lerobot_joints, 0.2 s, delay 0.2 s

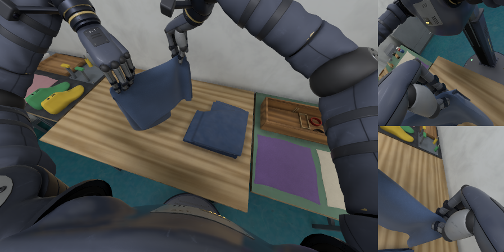R joints 96 4 -72 77 80 -74 18, 545 144 353, 1 1 -100, 56 83 1, 2, tips 17 34 125, 22 52 126, 2 51 127, -13 47 122, -28 49 109. L joints 76 61 -44 107 134 -111 -61, 365 266 353, -1 -1 -100, 56 83 -1, 2, tips 14 -31 124, 21 -48 125, 4 -48 126, -13 -48 122, -28 -49 110. Torso joints 699. Base. Head 12 56. Camera 120 16 599, 55 12 -83, 21 -98 0
{"right_j1.pos": 96.3, "right_j2.pos": 3.8, "right_j3.pos": -71.6, "right_j4.pos": 76.6, "right_j5.pos": 80.3, "right_j6.pos": -73.7, "right_j7.pos": 18.0, "right_grip.pos": 2, "right_thumb_x.pos": 16.7, "right_thumb_y.pos": 34.4, "right_thumb_z.pos": 124.5, "right_index_x.pos": 21.8, "right_index_y.pos": 52.1, "right_index_z.pos": 126.2, "right_middle_x.pos": 2.4, "right_middle_y.pos": 51.0, "right_middle_z.pos": 127.3, "right_ring_x.pos": -12.9, "right_ring_y.pos": 47.0, "right_ring_z.pos": 122.1, "right_little_x.pos": -28.0, "right_little_y.pos": 48.7, "right_little_z.pos": 109.3, "left_j1.pos": 76.1, "left_j2.pos": 61.4, "left_j3.pos": -44.2, "left_j4.pos": 106.9, "left_j5.pos": 133.7, "left_j6.pos": -111.0, "left_j7.pos": -60.8, "left_grip.pos": 2, "left_thumb_x.pos": 14.0, "left_thumb_y.pos": -31.0, "left_thumb_z.pos": 123.9, "left_index_x.pos": 20.8, "left_index_y.pos": -47.6, "left_index_z.pos": 124.7, "left_middle_x.pos": 4.0, "left_middle_y.pos": -48.1, "left_middle_z.pos": 125.9, "left_ring_x.pos": -12.9, "left_ring_y.pos": -48.1, "left_ring_z.pos": 121.8, "left_little_x.pos": -27.9, "left_little_y.pos": -48.6, "left_little_z.pos": 109.6, "t1.pos": 699.5, "forward.pos": 0.0, "left.pos": 0.0, "turn_left.pos": 0.0, "pan.pos": 12.0, "tilt.pos": 56.1}

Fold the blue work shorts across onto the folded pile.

{"right_j1.pos": 96.2, "right_j2.pos": 4.2, "right_j3.pos": -71.5, "right_j4.pos": 77.0, "right_j5.pos": 80.4, "right_j6.pos": -73.8, "right_j7.pos": 17.9, "right_grip.pos": 0, "right_thumb_x.pos": 19.8, "right_thumb_y.pos": 74.5, "right_thumb_z.pos": 104.1, "right_index_x.pos": 17.9, "right_index_y.pos": 26.5, "right_index_z.pos": 113.7, "right_middle_x.pos": 5.6, "right_middle_y.pos": 35.3, "right_middle_z.pos": 118.4, "right_ring_x.pos": -12.8, "right_ring_y.pos": 46.8, "right_ring_z.pos": 122.0, "right_little_x.pos": -27.8, "right_little_y.pos": 49.5, "right_little_z.pos": 109.3, "left_j1.pos": 76.3, "left_j2.pos": 61.2, "left_j3.pos": -44.3, "left_j4.pos": 106.8, "left_j5.pos": 133.7, "left_j6.pos": -111.1, "left_j7.pos": -60.6, "left_grip.pos": 0, "left_thumb_x.pos": 19.9, "left_thumb_y.pos": -68.5, "left_thumb_z.pos": 105.7, "left_index_x.pos": 18.4, "left_index_y.pos": -26.5, "left_index_z.pos": 113.5, "left_middle_x.pos": 5.2, "left_middle_y.pos": -35.7, "left_middle_z.pos": 118.7, "left_ring_x.pos": -12.5, "left_ring_y.pos": -46.4, "left_ring_z.pos": 122.0, "left_little_x.pos": -27.8, "left_little_y.pos": -48.5, "left_little_z.pos": 109.6, "t1.pos": 699.6, "forward.pos": 0.0, "left.pos": 0.0, "turn_left.pos": 6.1, "pan.pos": 12.0, "tilt.pos": 56.1}
